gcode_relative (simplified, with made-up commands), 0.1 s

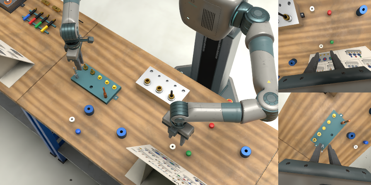R 616 -373 156, 0 1 -100, 85 52 0, 29. L 652 240 161, 0 0 -100, 0 100 0, 48. Base. Camera 1227 569 1701, -37 -34 -86, -62 78 -4

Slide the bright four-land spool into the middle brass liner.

T1 G91 G1 X2.1 Y-5.3 Z-5.1
